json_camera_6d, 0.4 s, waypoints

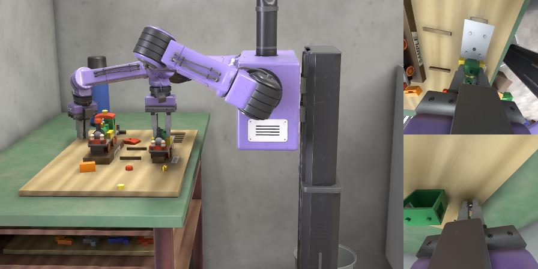R -434 1 2081, -8 93 36, -76 17 -62, 11. L -129 -5 1840, 1 97 24, 100 0 -8, 31. Base. Camera 526, -2 -97 -24
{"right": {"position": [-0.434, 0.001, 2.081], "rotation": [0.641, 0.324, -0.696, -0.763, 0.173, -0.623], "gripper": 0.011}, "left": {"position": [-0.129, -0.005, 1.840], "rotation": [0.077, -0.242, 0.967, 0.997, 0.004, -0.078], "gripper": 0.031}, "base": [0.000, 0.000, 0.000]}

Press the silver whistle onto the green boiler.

{"right": {"position": [-0.435, -0.012, 2.078], "rotation": [0.641, 0.324, -0.696, -0.763, 0.173, -0.622], "gripper": 0.000}, "left": {"position": [-0.129, 0.003, 1.841], "rotation": [0.077, -0.242, 0.967, 0.997, 0.002, -0.079], "gripper": 0.001}, "base": [0.000, 0.000, 0.000]}
